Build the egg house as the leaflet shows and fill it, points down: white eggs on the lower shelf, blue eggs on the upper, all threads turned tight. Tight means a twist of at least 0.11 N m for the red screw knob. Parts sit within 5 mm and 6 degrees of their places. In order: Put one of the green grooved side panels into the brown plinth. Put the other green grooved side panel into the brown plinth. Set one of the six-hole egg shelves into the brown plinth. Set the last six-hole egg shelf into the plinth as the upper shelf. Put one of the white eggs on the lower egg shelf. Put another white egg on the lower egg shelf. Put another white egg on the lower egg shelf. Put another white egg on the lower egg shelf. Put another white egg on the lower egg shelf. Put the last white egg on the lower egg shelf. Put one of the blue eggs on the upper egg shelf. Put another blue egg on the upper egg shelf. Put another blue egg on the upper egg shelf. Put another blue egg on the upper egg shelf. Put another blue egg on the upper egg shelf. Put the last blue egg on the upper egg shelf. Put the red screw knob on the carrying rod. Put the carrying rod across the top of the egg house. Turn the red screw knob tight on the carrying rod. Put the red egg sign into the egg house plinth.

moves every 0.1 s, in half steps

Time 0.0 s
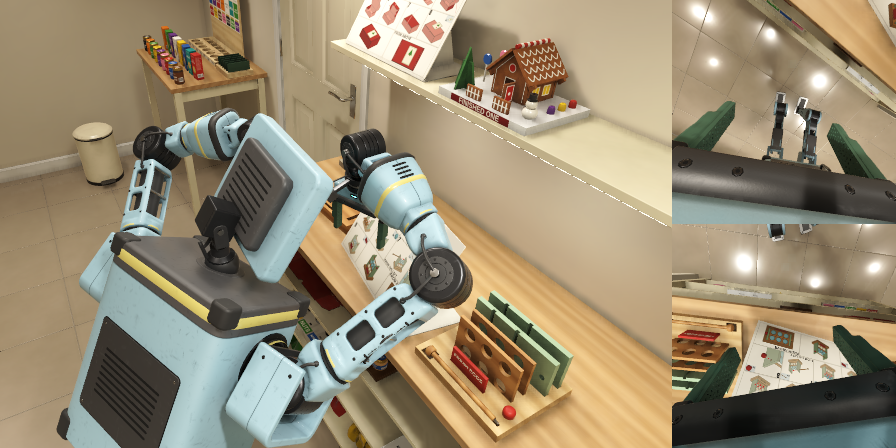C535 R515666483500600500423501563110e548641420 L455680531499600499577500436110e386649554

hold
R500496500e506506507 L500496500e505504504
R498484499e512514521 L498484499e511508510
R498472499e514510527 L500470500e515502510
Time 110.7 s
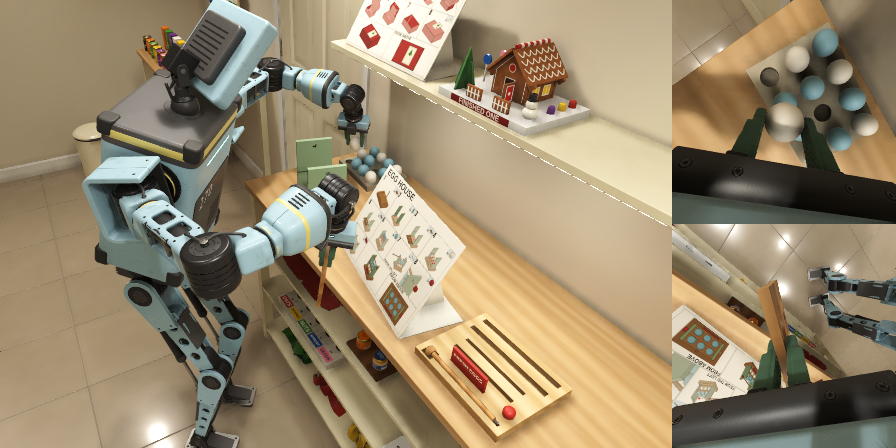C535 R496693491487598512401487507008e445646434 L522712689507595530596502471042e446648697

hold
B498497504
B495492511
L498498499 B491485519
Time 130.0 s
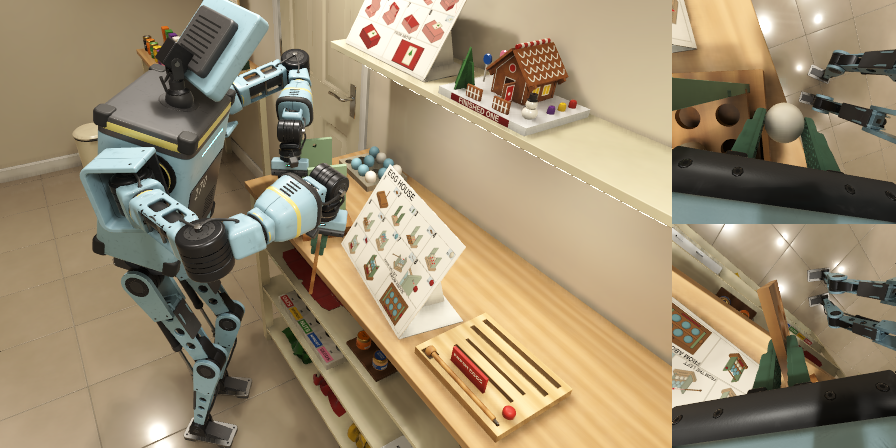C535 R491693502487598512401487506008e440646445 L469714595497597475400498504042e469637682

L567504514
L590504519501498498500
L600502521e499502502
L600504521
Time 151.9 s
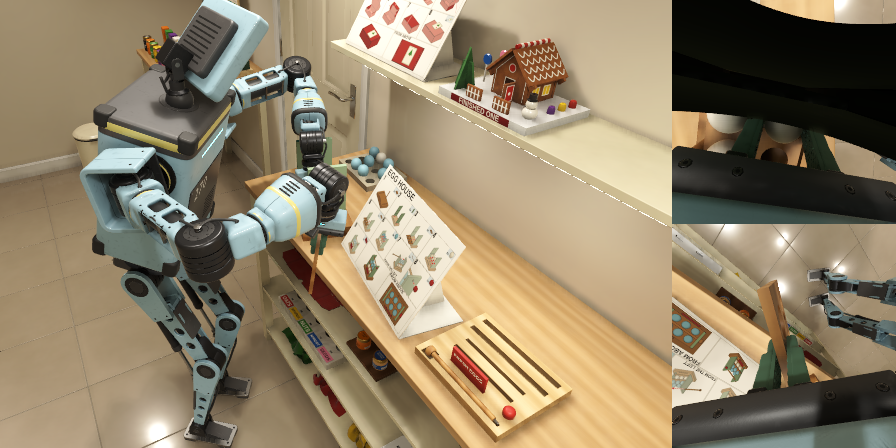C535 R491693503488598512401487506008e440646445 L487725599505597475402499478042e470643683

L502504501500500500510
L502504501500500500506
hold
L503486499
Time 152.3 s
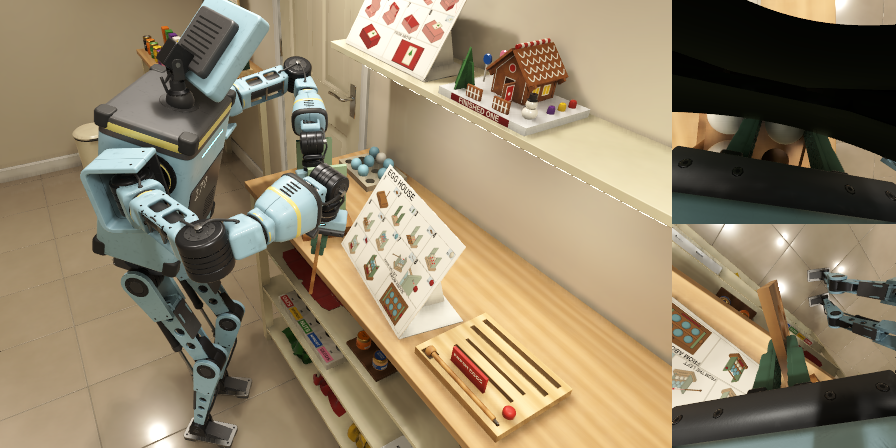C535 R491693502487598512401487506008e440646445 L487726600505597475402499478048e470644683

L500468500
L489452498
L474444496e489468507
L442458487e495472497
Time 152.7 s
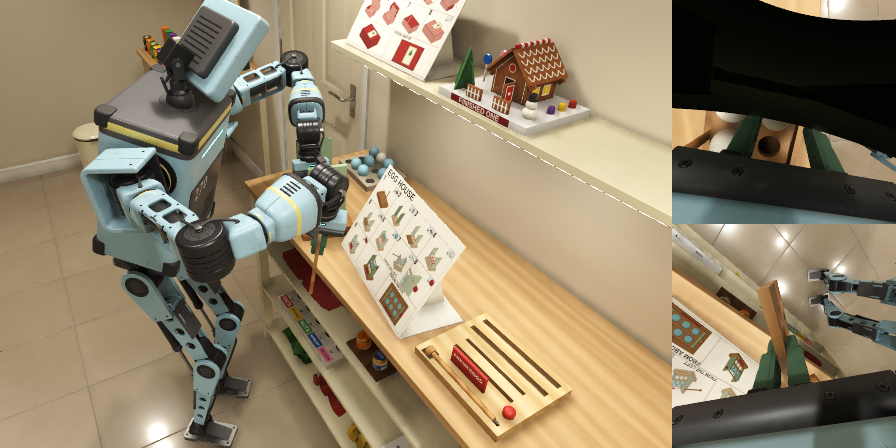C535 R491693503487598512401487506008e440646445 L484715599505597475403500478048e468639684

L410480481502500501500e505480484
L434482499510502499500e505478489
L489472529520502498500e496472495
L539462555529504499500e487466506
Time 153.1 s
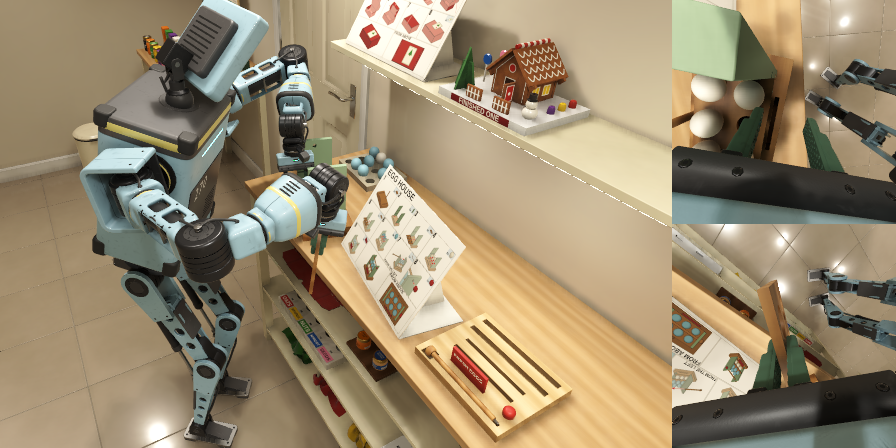C535 R491693502488598512401487506008e440646445 L474711599506598483402502479048e468633682

L573456572533506500505e484466506
L587456579536506499500e488470500
L588464582537506497500e495480497
L591482581535508496500e502486489
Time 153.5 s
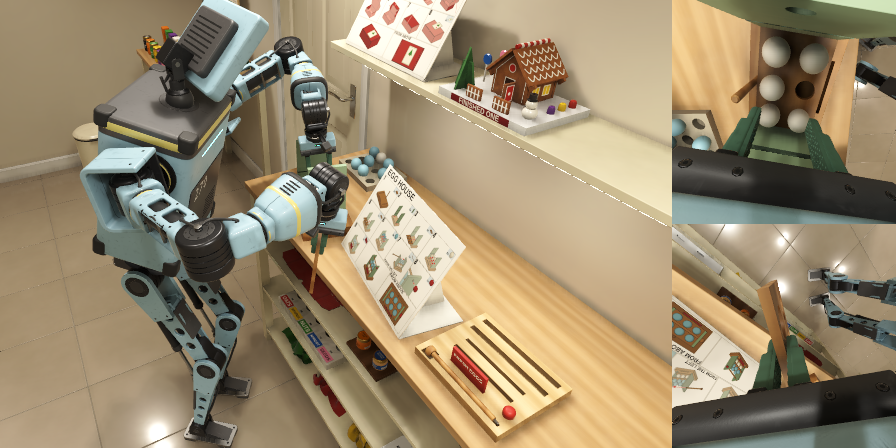C535 R491692503488599512401487506008e440646445 L490702616506599508401507485053e465627683

L592510582534506498500e512502484
L598522581533506497500e516506482
L596534580532508499500e522526483
L593540580532508499500e525536483
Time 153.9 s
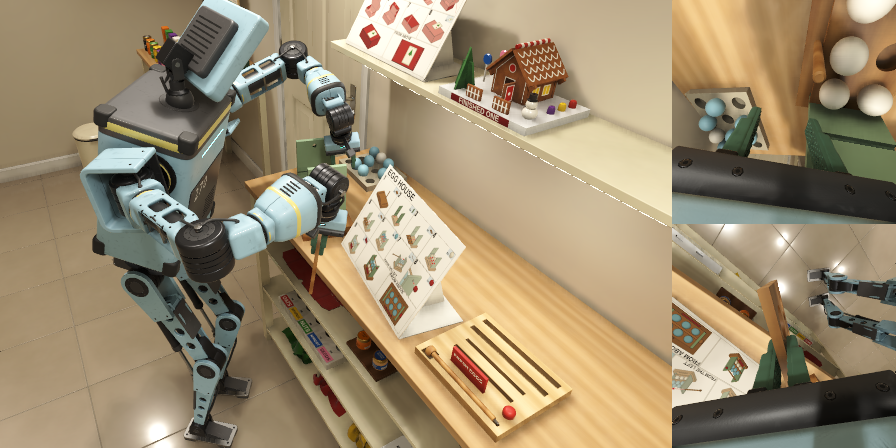C535 R491693502487598512401487506008e440646445 L513707636507594534401510493053e469630680

L593540580530506498500e526536478
L592536582528508497500e523542482
L588536586527510498500
L576532593516512501500e506542506
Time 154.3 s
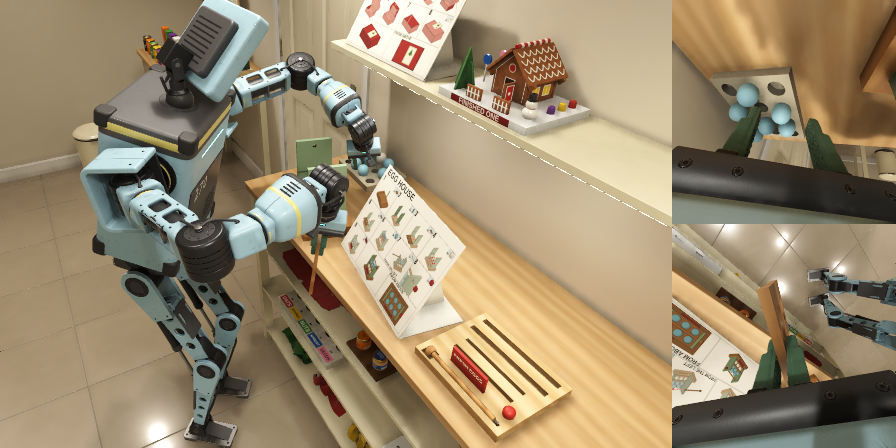C535 R491693502487598512401487506008e440646445 L531714655509586551401510501053e474638676

L565522600505518503500e488538530
L551518610496522507500e474528545
L543514615490522508500e469516545
L539510617487524509500
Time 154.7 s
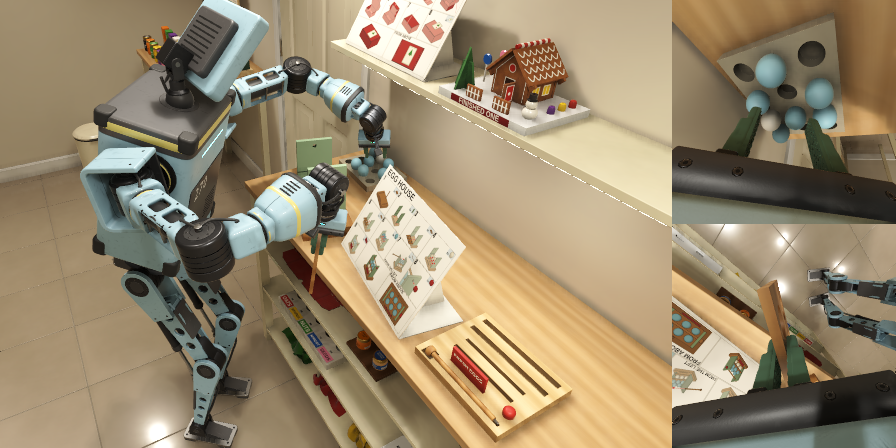C535 R491693503488598512401487506008e440646445 L541718679512589545401505516053e469644683

L538512616486524510500
L538514612486522508500
L535516605487522509500
L524526574491516506500
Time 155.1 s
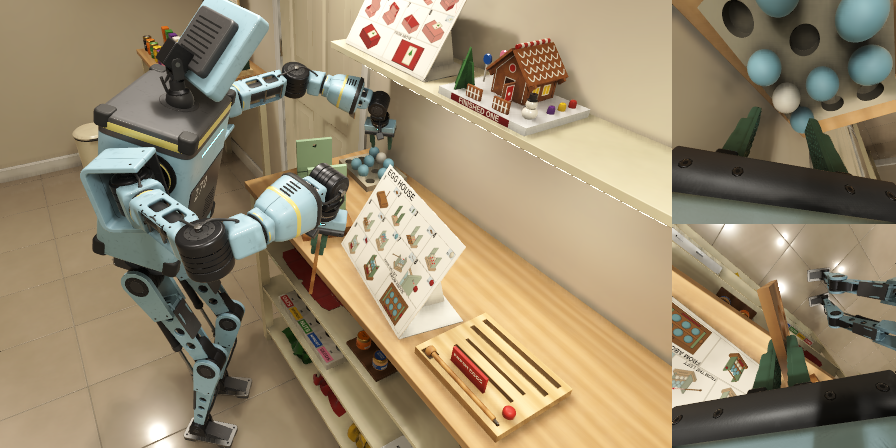C535 R491693503488598512401487506008e440646445 L548721703511594533405500531053e467650687

L514536535496508502500
L505528510
hold
hold
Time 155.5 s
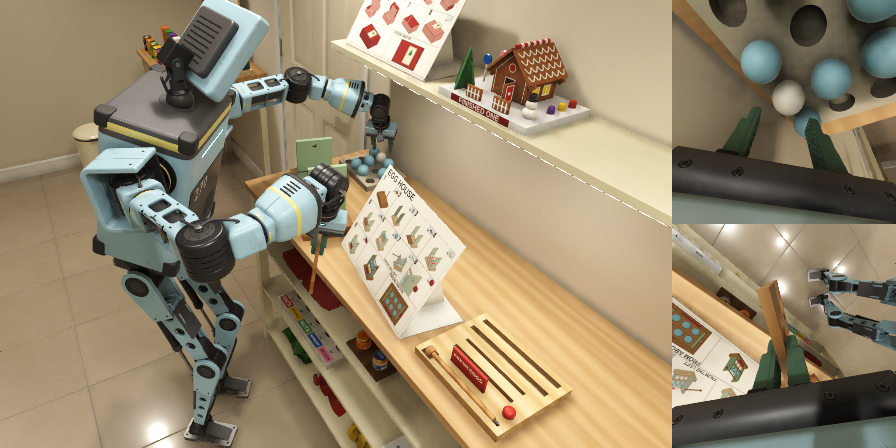C535 R491693502487598512401487506008e440646445 L549726705511594532406500533053e469653685

L500502500
hold
L500510500
L498520499
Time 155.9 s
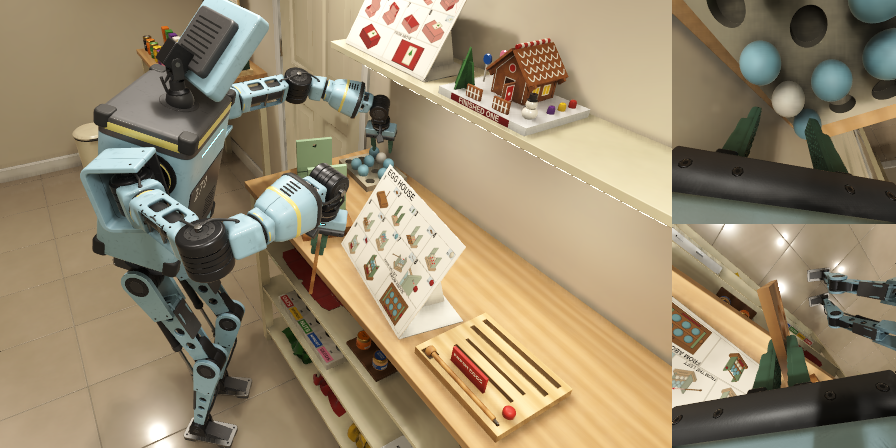C535 R491693502487598512401487506008e440646445 L549727705511594532406500533053e469654685

L498534499e502508494
L497544501
L498538499
L498528499501500498485
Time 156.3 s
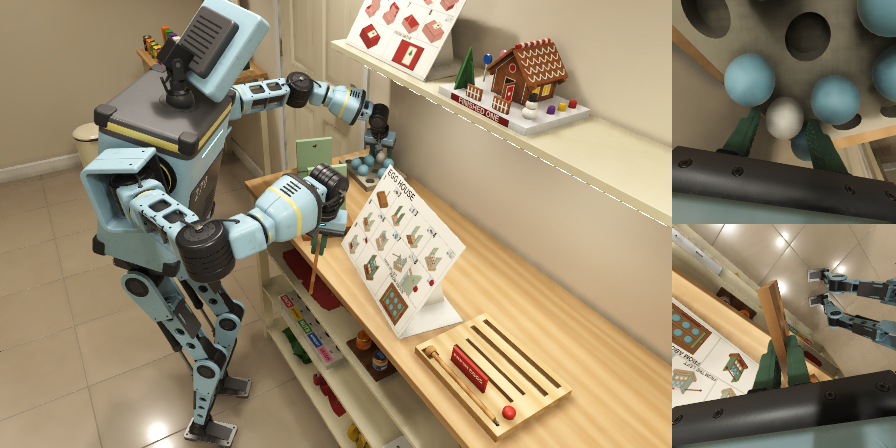C535 R491693503487598512401487506008e440646445 L549735705512594532406500533053e470657684

L498514499
hold
L500502500
hold
L500488500
L499468502
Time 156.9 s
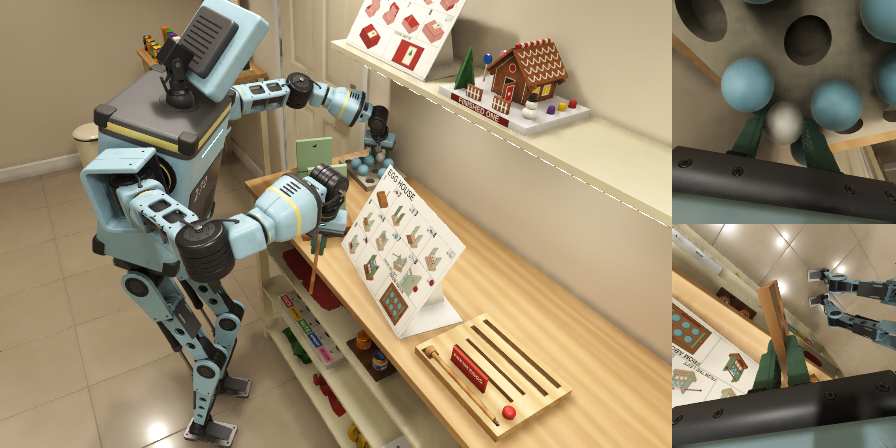C535 R491693502487598512401487506008e440646445 L549736705512594533406500534042e470657684

L500438500
L496418495497498501500
L480430464494492501500e483456520
L462458426490482501500e479462522
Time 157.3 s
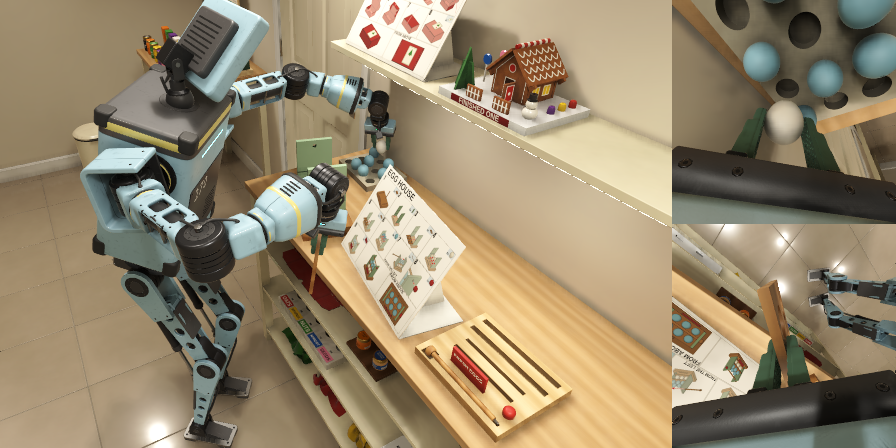C535 R491693503487598512401487506008e440646445 L547721701511594531405501531042e467650688

L452478401487476501500e481476519
L446486390485474502500e487484513
L443488384485474502500e490486508
L442488385485474502500e495488504
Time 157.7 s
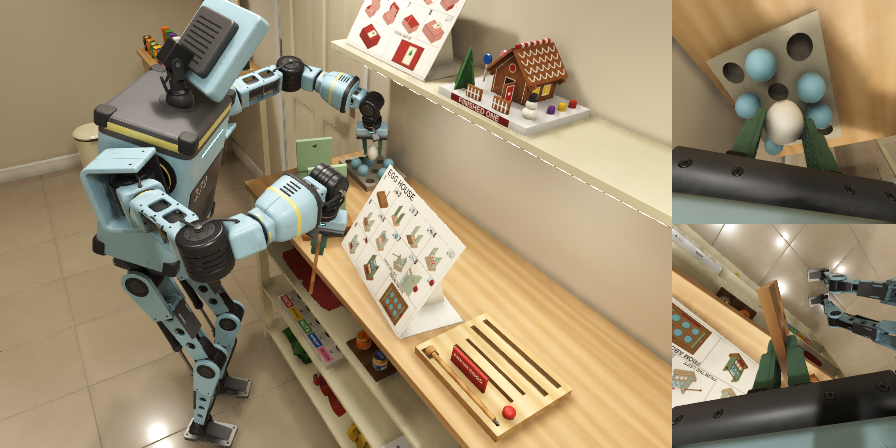C535 R491693503487598512401487506008e440646445 L536717678506597523401503513042e463645691

L440484389489472507500e504486493
L438478392494472510500e512484484
L437466394497474512500e517480477
L434460399501476517500e521478471
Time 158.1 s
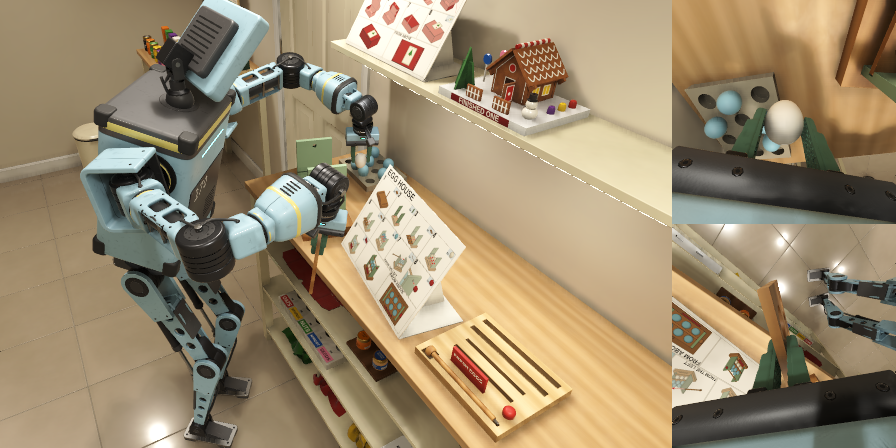C535 R491693503487598512401487506008e440646445 L524712655497598519400498493042e465641689

L432458402504474517500e526476462
L428464405505472518500e525474461
L420476414506466513500
L409494423506458509500
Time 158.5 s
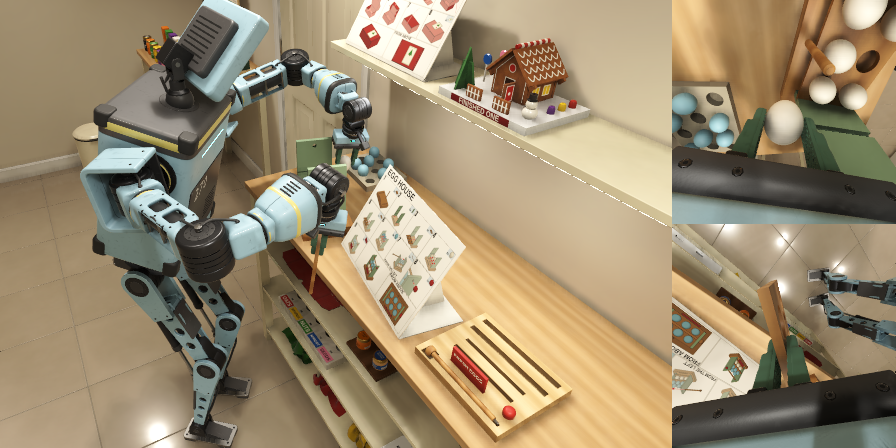C535 R491693502487598512401487506008e440646445 L508704634482596520405488471042e470636681

L400512434508448503500
L392526443510442499500e505498492
L389532447512440500500e507498488
L389530447512440500500e512500481
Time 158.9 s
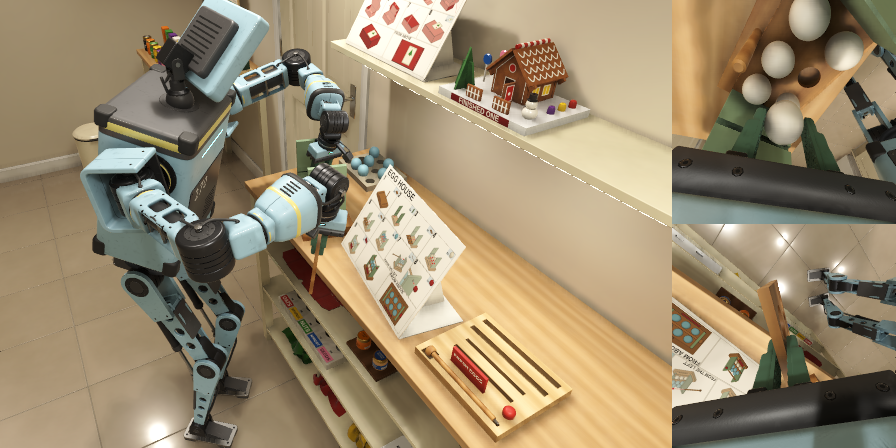C535 R491693503487598512401487506008e440646445 L486708621474595519425493435042e471636679

L394530450510444499500e513502480
L404528453510448499500e516504479
L428520464507460500500e514502478
L453514477504474500500
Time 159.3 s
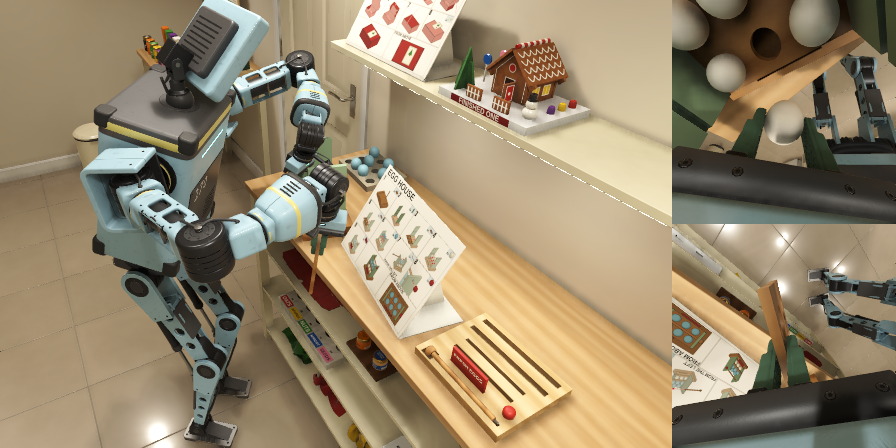C535 R491693502487598512401487506008e440646445 L466713611469594516453500412042e474636674

L475506487500486500500
hold
hold
hold
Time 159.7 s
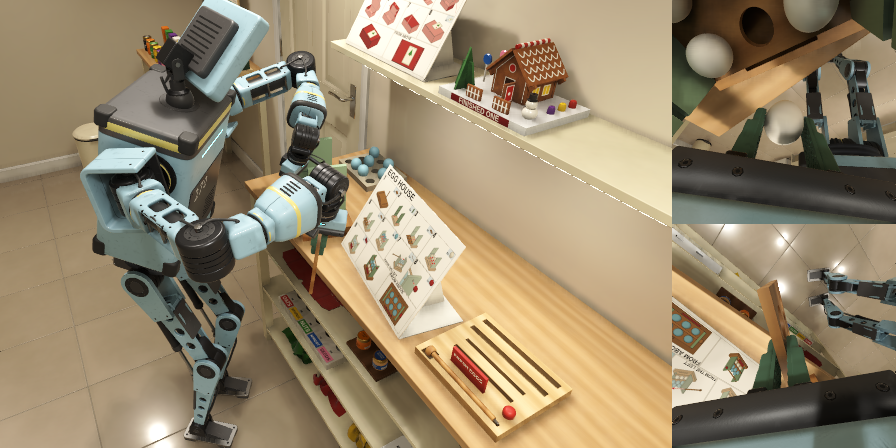C535 R491693503488598512401487506008e440646445 L463714609469594514459500409042e475636673

L515502502
L535504505502500501500
L559506511
L576508515
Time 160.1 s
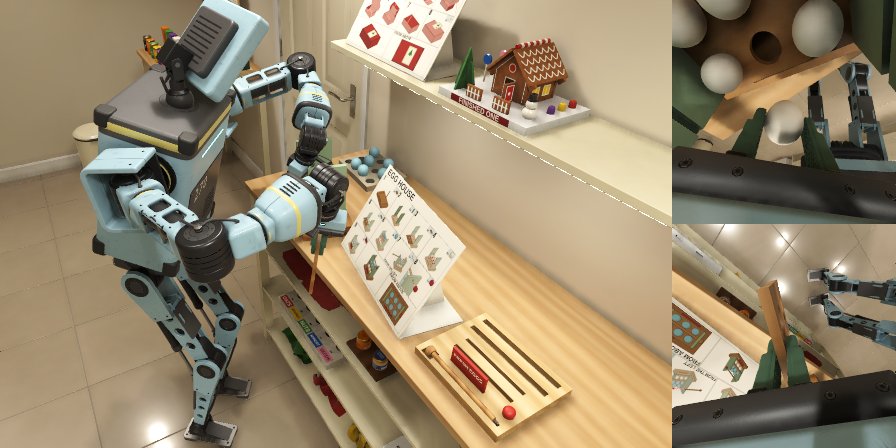C535 R491693502488598512401487506008e440646445 L470715611468593515459500409042e475637674

L572520513500500500500
L556532509500500500500e509514489
L533538507
L517536503
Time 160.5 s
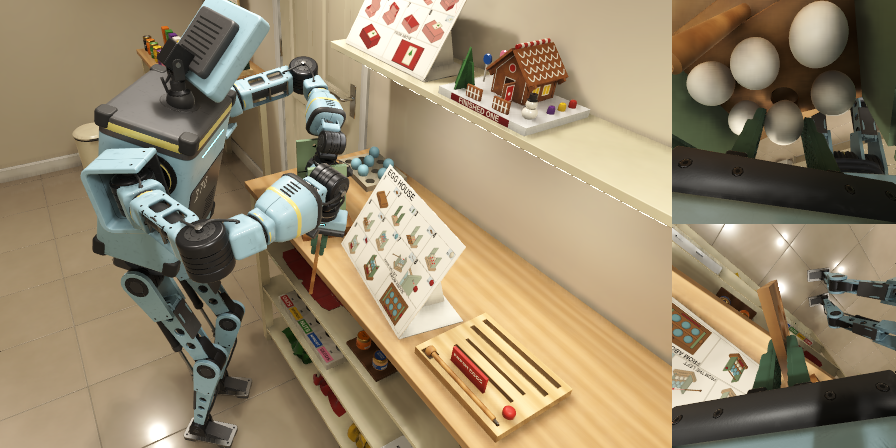C535 R491693502487598512401487506008e440646445 L482721613467593515459500409042e476641672

L506530502
L500524500
L500514500
hold
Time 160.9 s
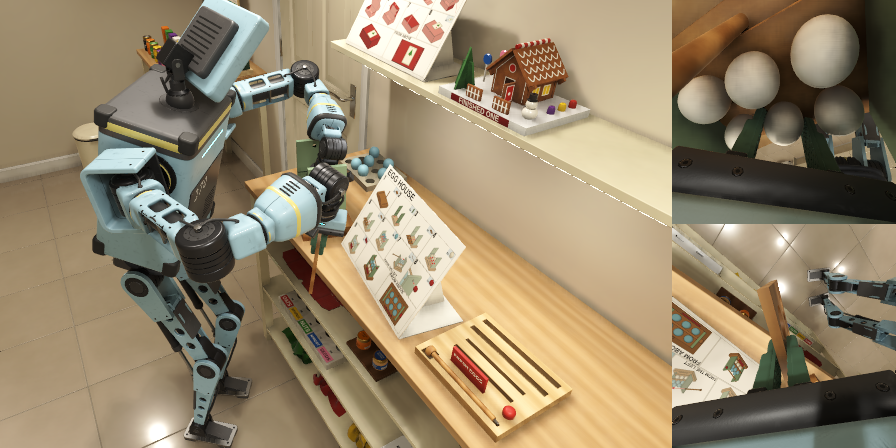C535 R491693503488598512401487506008e440646445 L483725614467593515459500409042e477643672

hold
hold
L500508500500500500510
L500508500500500500506
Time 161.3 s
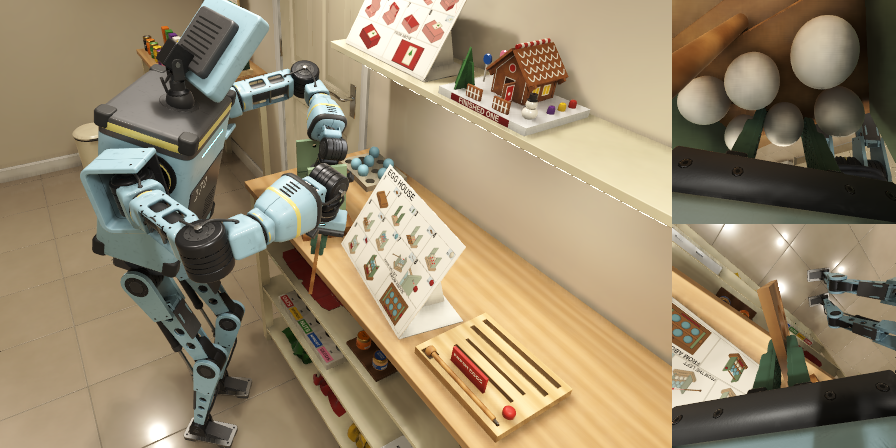C535 R491693503487598512401487506008e440646445 L483726614467593516459500409048e477643671

hold
hold
L501498498
L501482498
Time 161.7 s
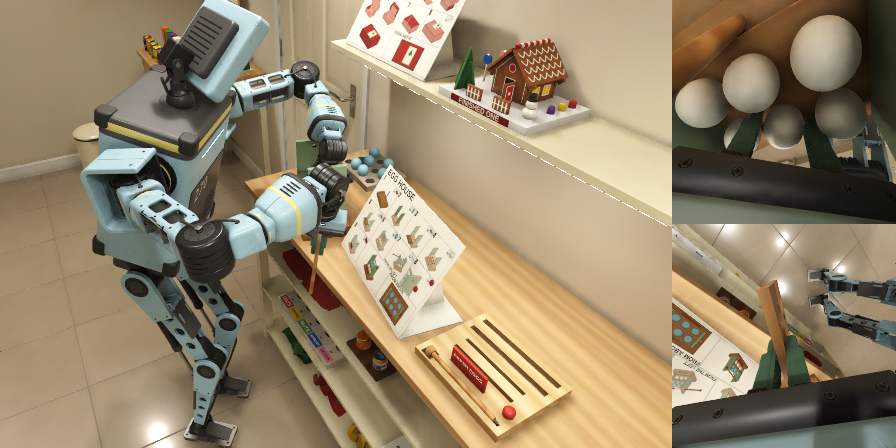C535 R491693503487598512401487506008e440646445 L483726614467593515458500409048e477644671

L498464499
L489450498
L473446495e489468510
L436460485e491474506
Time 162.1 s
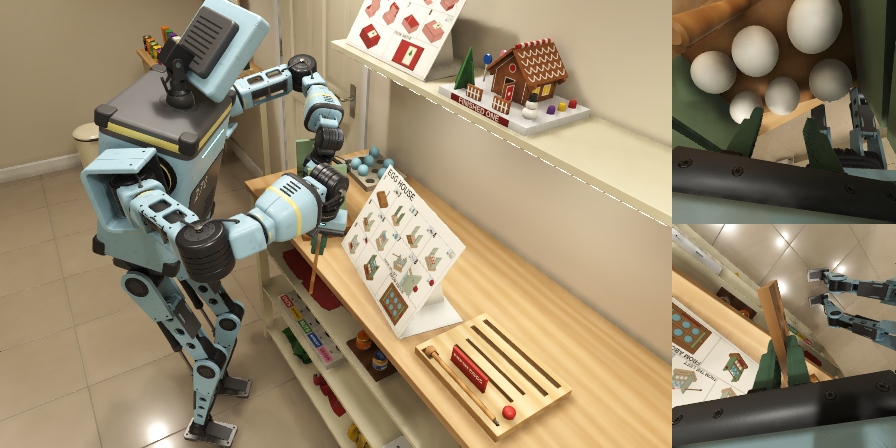C535 R491693503487598512401487506008e440646445 L481717613467593515459500409048e476639673

L406476481501498503500e494480501
L418460484503488507500
L450432490507476511500
L482412495509470515500
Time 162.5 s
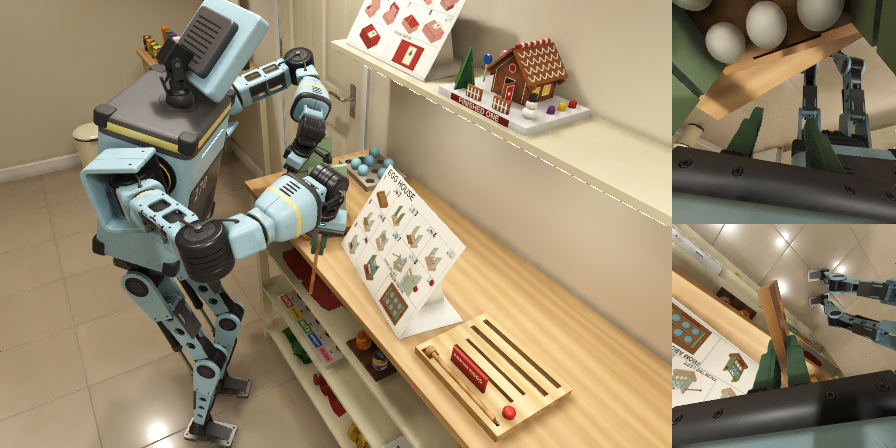C535 R491693502488598512401487506008e440646445 L464704609461591514470502405048e474633674

L502406501510468518500
L506426502508476514500e487472506
L504454500505484510500e493480500
L502480501
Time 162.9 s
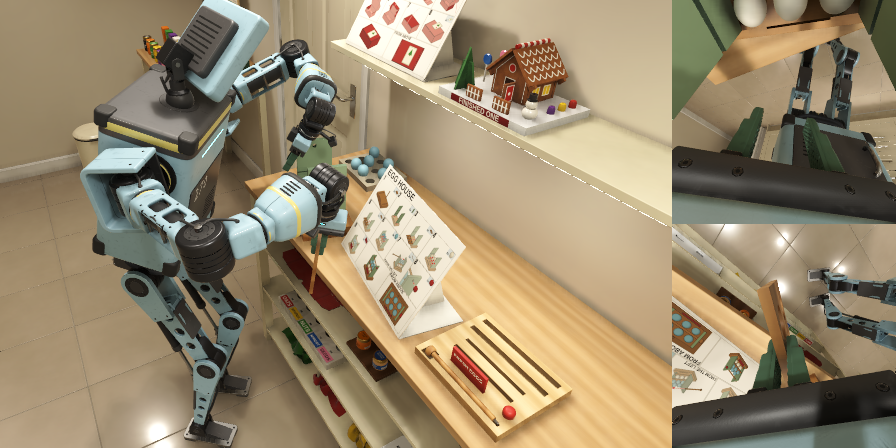C535 R491693503487598512401487506008e440646445 L465690609450586511485504401048e471627675

hold
hold
L500500500
hold
B494501502
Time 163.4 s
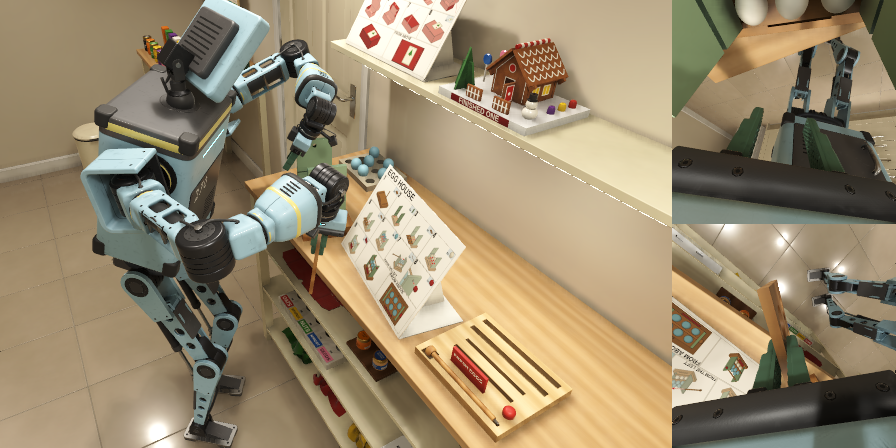C535 R491693502488598512401487506008e440646445 L465690609450586511485504401048e471627675

B483503504
B471505507
B460507510
B450509513
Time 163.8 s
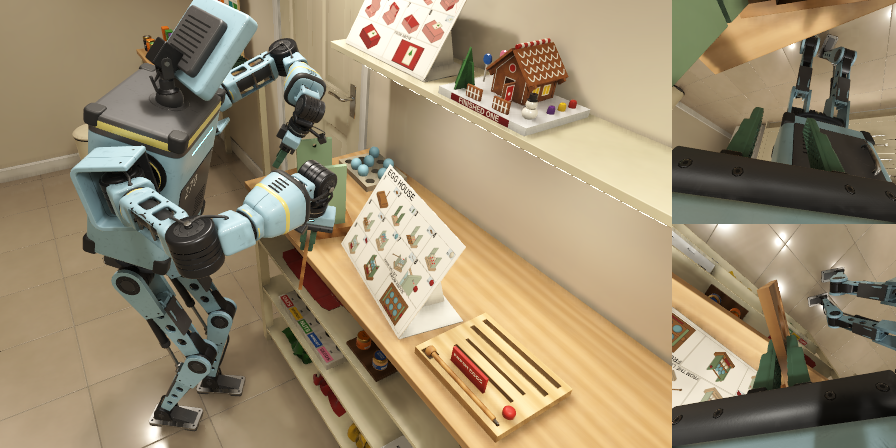C535 R482693508487598512401486504008e432646449 L454690614450586510487504401048e458627681

B443510515
B440510516
B438511516
B438511516
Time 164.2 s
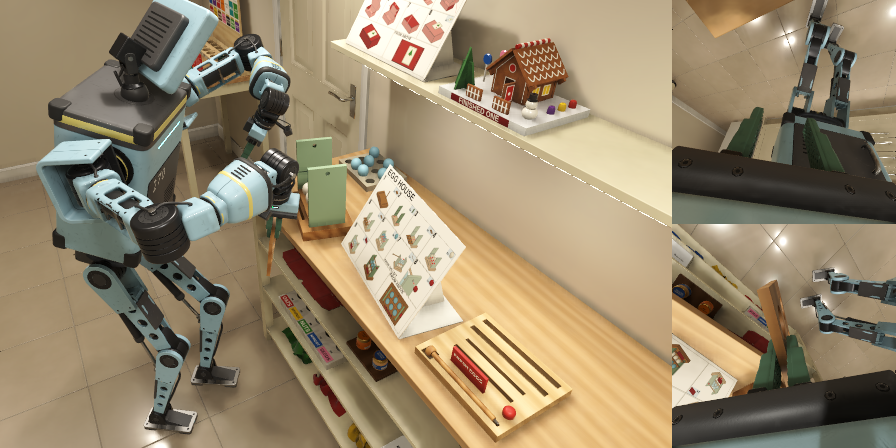C535 R459693521487598511401487500008e412646460 L426690626450586508492504400048e427627692

B440510516
B445509515
B452508512
B462507510
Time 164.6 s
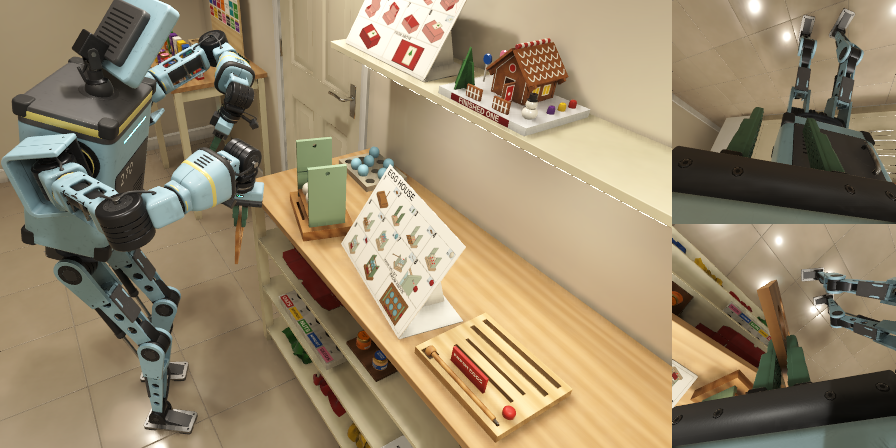C535 R437693532486599511401487495008e393646469 L399690635450586505496504400048e397627701

B472505508
B484503505
hold
hold
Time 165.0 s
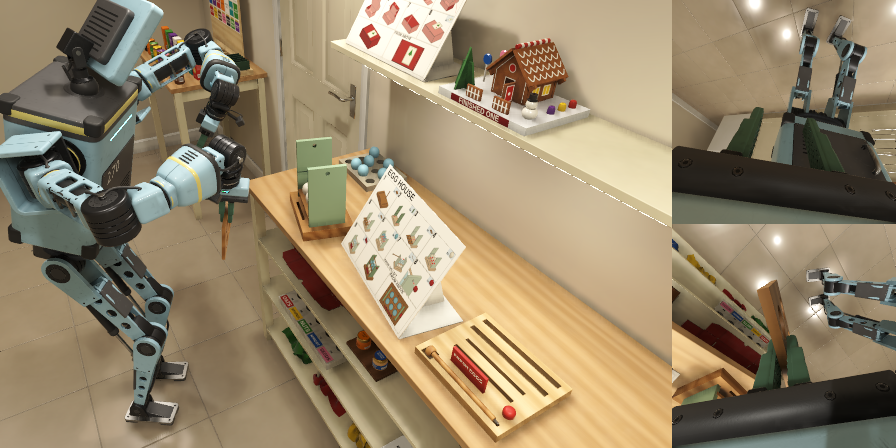C535 R429692536486599510401487494008e387646471 L390690638450586505498504400048e387627704

hold
hold
hold
hold
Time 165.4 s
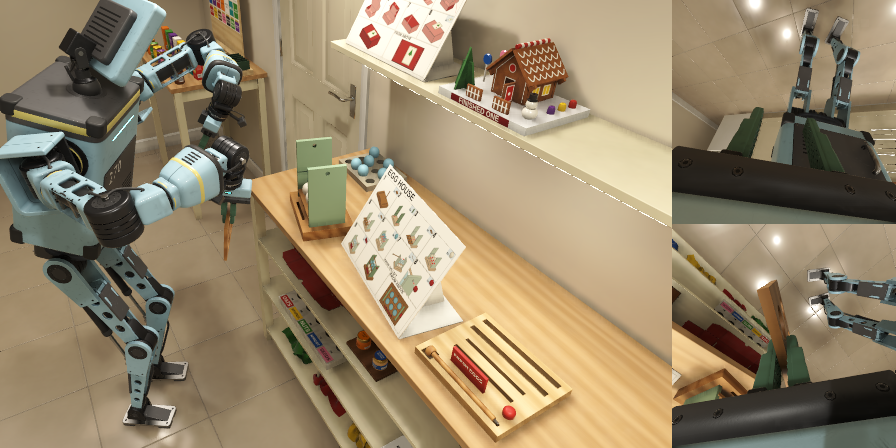C535 R430693535486598510401487494008e387646471 L391690638449586505498504400048e388627704

hold
hold
R503502515500500490500
R506504534502498478500
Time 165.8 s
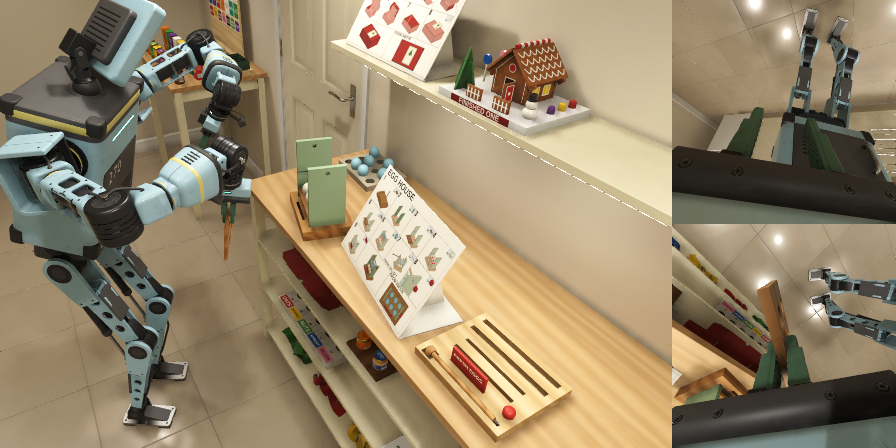C535 R431693537489599511401490494008e387646471 L391690638449586505498504400048e388627704

R512508557502498463500
R520510576502498450500
R521510588503496443500
R521510590505496441500
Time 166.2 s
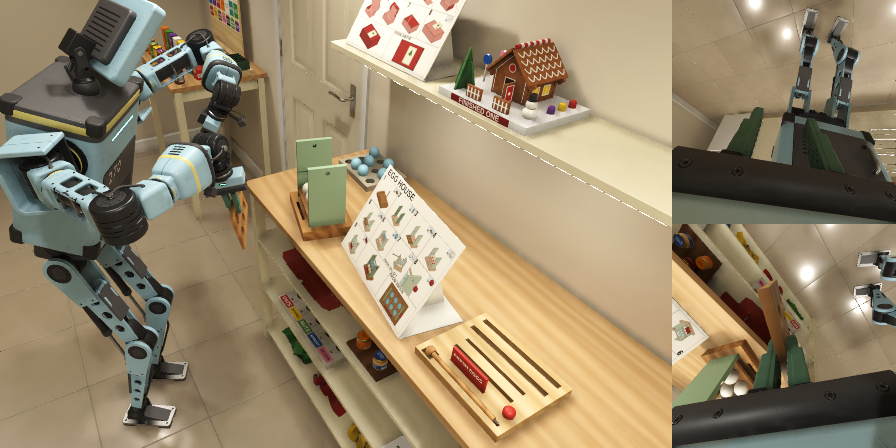C535 R434695552523596513403524492008e390647474 L391690638449586505498504400048e388627704

R520508589505496441500e531504538
R518506591503496443500
R518504591503496440500
R518504591503496440500
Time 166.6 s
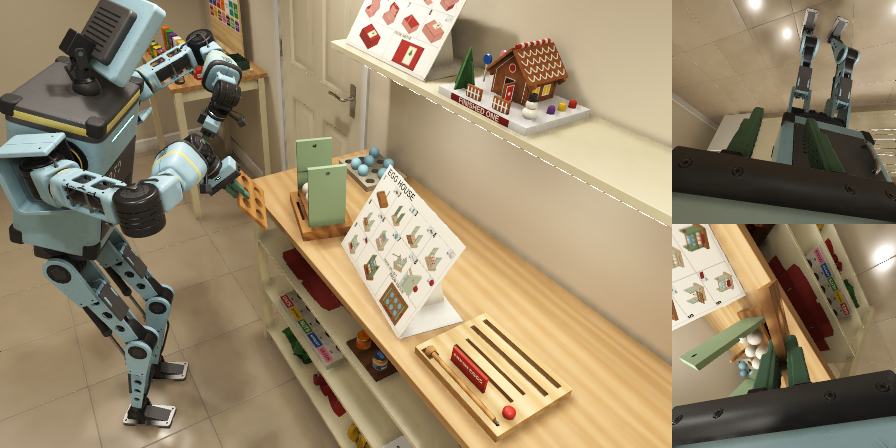C535 R438697572562576517424564491008e397650485 L391690638449586505498504400048e388627704

R517502589505496441500
R517502587503498443500
R520504579504498449500e529538587
R526508566503498459500e521530572
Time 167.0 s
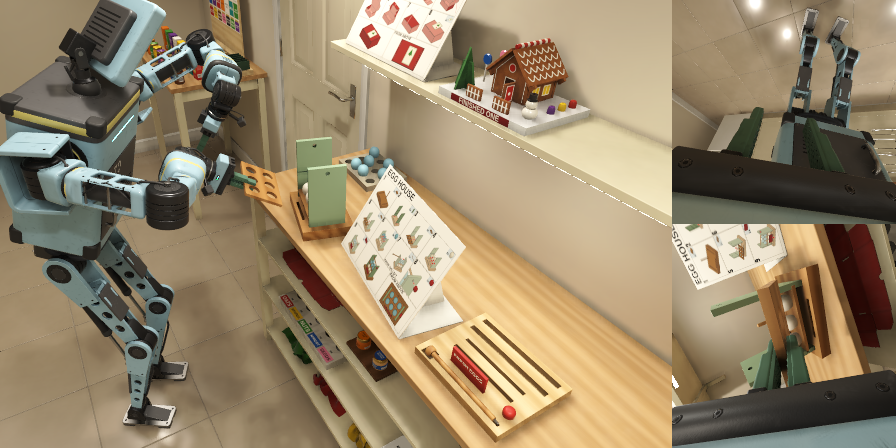C535 R441697591587544522457590493008e405659504 L391690638449586505498504400048e388627704

R538516542502498476500
R546524520499500492500
R543518507
R530514504
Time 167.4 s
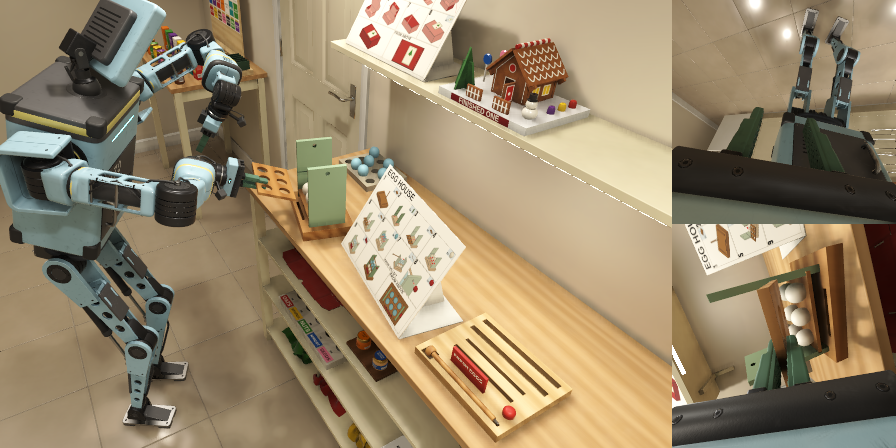C535 R450701598591534523467594493008e407663510 L391690638449586505498504400048e388627704

R516506503
hold
hold
R498500499
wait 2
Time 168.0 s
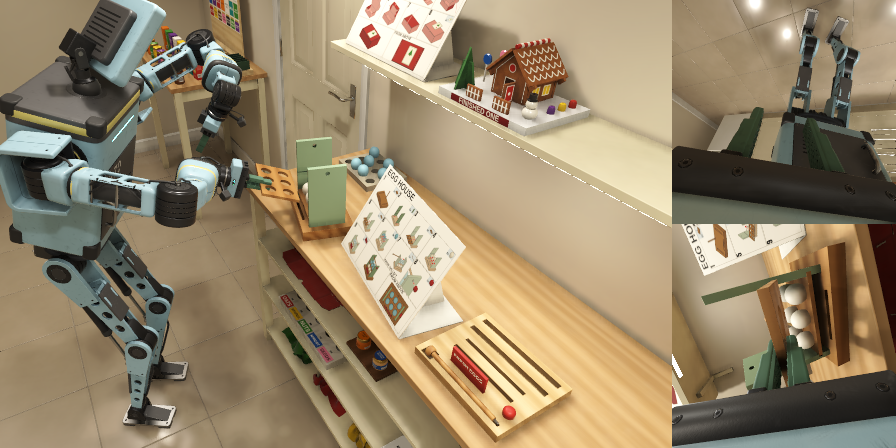C535 R452702598591534523467594493008e407663511 L391690638449586505498504400048e388627704

R510502503500498497500
R521506509
R522506511500498497500
R521504509
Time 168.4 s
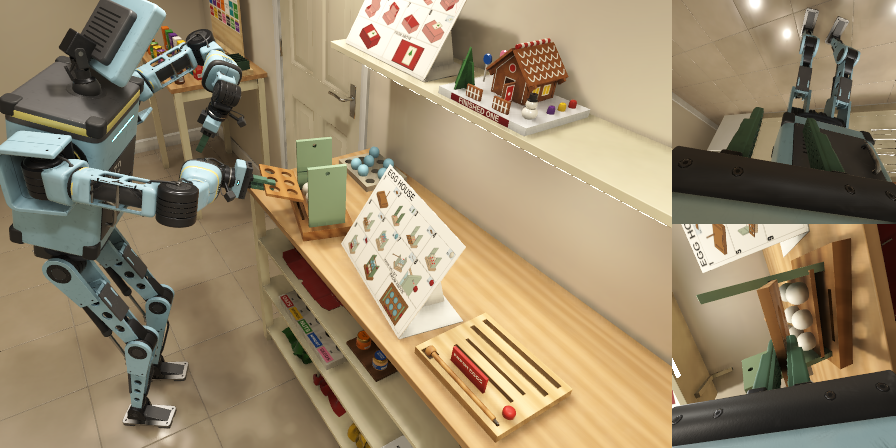C535 R455703600592533523468594492008e407664512 L391690638449586505498504400048e388627704

R518504507501498498500e501496506
R513502503
R507498498
R504500493
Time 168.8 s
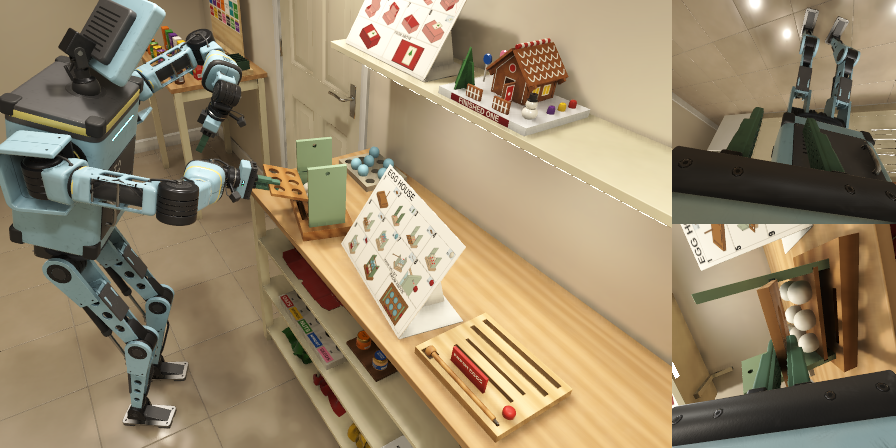C535 R458704600592532524469595492008e407664513 L391690638449586505498504400048e388627704

R504498495
R503498500500502500500
R503496503
R503494503501502496500
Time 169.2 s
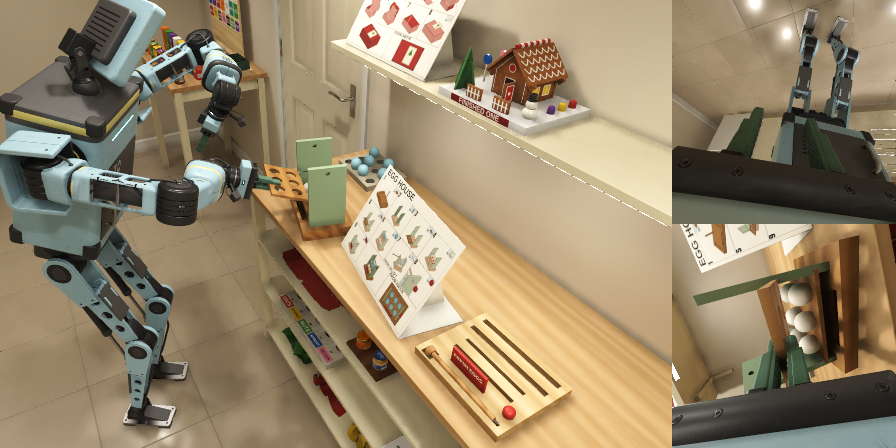C535 R458703600592533523468595493008e407663513 L391690638449586505498504400048e388627704

R503502503503500487500
R503512503505500478500
R503516503506500474500
R503516503506500474500
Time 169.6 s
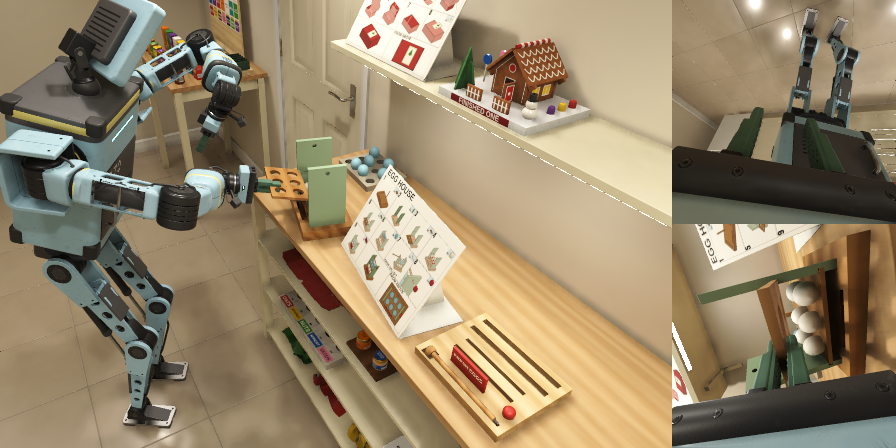C535 R459705601595519524481598496008e406669514 L391690638449586505498504400048e388627704

R504516501506500477500
R504514501504500480500
R503508503502500488500
hold
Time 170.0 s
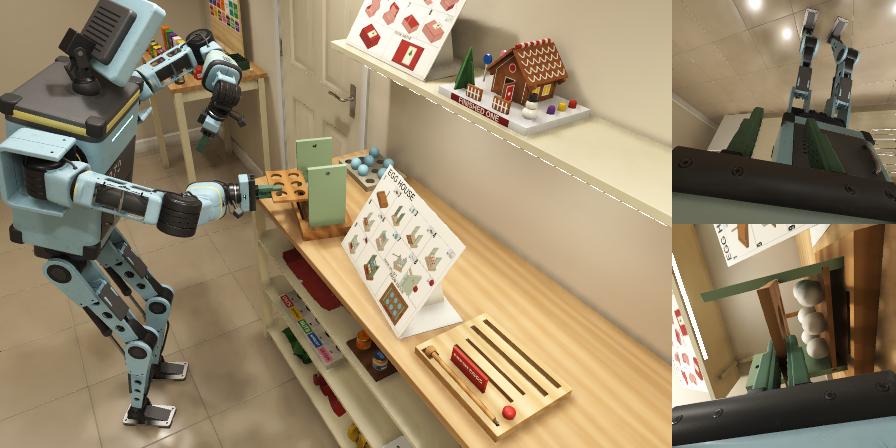C535 R460708601597505524495600499008e405675516 L391690638449586505498504400048e388627704

hold
R510504500502500494500e502500507
R522508502503500490500
R536506509502500491500
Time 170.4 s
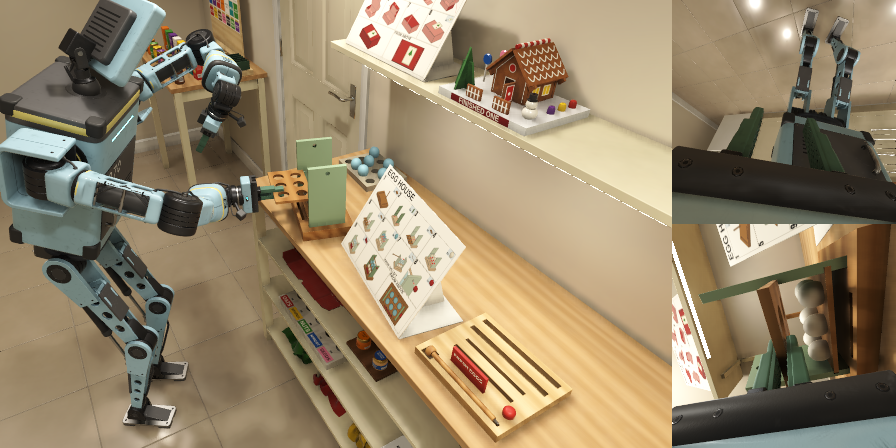C535 R462709601597501524499600500008e405676518 L391690638449586505498504400048e388627704

R548504511
R555500512
R557500513e502494525
R557498513e503494528
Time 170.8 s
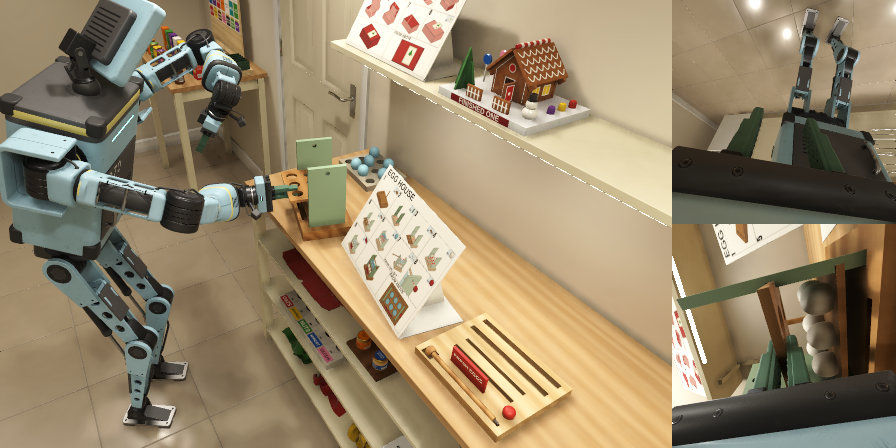C535 R472710604597499524501600501008e406676523 L391690638449586505498504400048e388627704

R555498512e501496527
R545500509e501500524
R533498507
R523498506
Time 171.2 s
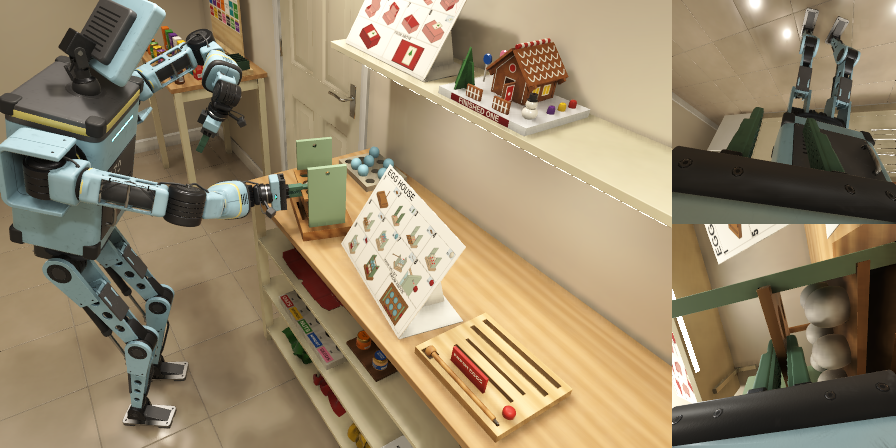C535 R484710607597499525501600500008e406676528 L391690638449586505498504400048e388627704

R517498504
R512500502501500498500
hold
hold
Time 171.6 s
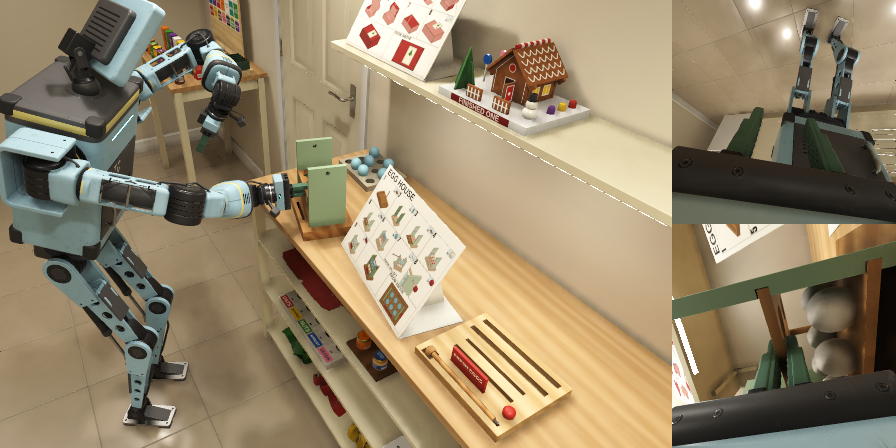C535 R486710608597499525501600501008e406676530 L391690638449586505498504400048e388627704

hold
R502500501500500500511
hold
hold
hold
